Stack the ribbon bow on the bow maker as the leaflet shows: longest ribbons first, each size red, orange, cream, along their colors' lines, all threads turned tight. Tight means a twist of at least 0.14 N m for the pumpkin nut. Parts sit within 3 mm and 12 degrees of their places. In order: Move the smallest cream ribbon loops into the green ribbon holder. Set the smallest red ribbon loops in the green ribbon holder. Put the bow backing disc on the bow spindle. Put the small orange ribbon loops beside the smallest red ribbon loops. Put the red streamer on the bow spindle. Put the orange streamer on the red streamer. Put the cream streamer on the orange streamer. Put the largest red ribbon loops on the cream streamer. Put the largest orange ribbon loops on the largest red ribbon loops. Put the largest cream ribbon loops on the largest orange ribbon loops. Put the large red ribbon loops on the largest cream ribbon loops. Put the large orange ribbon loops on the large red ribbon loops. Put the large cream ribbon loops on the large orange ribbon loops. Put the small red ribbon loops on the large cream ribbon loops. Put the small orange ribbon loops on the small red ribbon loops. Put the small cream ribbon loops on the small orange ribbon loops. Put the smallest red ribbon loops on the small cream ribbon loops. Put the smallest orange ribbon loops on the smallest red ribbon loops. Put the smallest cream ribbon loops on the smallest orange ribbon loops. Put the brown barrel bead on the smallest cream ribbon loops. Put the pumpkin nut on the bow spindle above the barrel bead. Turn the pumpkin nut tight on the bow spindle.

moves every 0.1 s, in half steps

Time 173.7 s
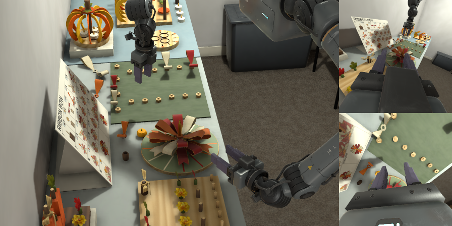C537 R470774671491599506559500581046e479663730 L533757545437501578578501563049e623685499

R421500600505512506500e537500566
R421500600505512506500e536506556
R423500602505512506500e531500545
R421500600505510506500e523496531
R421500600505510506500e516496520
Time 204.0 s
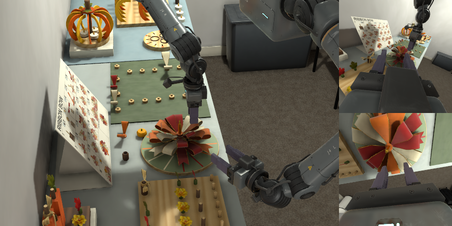C537 R515781622501600500493500600044e475679671 L533757545437501578578501563049e623685498

R460476600500522500500e475466605
R449490610500536500500
R447498610500546500500
R444500610500550500500
R442500611500550500500
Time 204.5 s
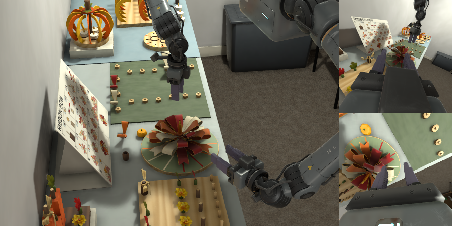C537 R501779652500600499532500595044e472673707 L533757545437501578578501563049e623685498

R445502614500550500500e538474634
R453502614500548500500e551476628
R463500616500548500500e569488633
R477500622500550500500e589496633
R488500626503550500500e598494622
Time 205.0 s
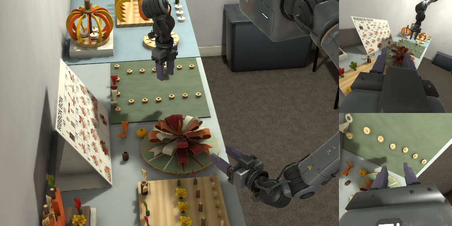C537 R491779685500600499573500569044e490668745 L533757545437501578578501563049e623685498

R497500626503548500500e605488607
R507502625500548500500e611482590
R514504624500550500500
R513508622501550501500
R507522619501546501500
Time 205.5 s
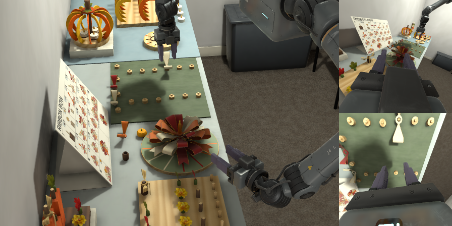C537 R493780720500600500596500528044e521664769 L533757545437501578578501563049e623685498

R500538612500540500500
R495544592500530500500
R492538562501514501500
R493526534501504501500
R498512513
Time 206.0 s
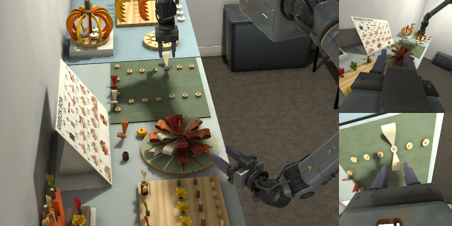C537 R492790739500600500600500510044e528663771 L533757545437501578578501563049e623685498

hold
hold
hold
hold
R500516489
R501532477
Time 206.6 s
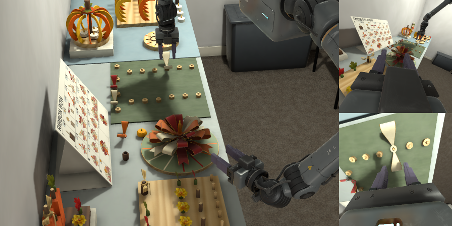C537 R492791738499600500600501510044e526664771 L533757545437501578578501563049e623685498

R502540476499500499500
R503542483
R502536493
R501528499
R500516500
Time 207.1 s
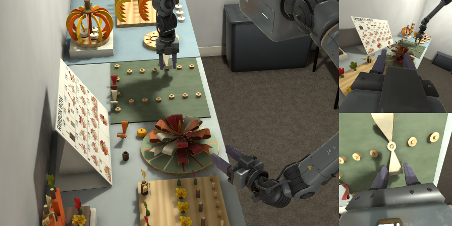C537 R492802734500600500600500510044e516668766 L533757545437501578578501563049e623685498

hold
hold
hold
R500500500500500500486
hold
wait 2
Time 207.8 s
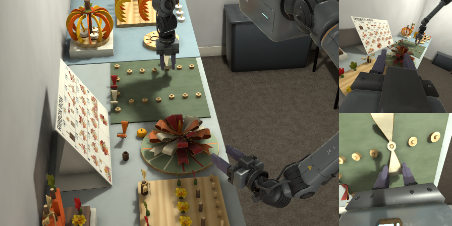C537 R492802734500600500600500510035e516668766 L533757545437501578578501563049e623685498

hold
hold
R500488500
R500466500
R499444484
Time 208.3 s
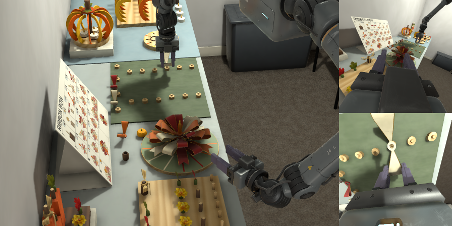C537 R492797734500600500600500510034e519667767 L533757545437501578578501563049e623685498

R500426456501504499500
R497428426501506499500
R492444403500510500500
R490462389500514500500
R489474382500514500500
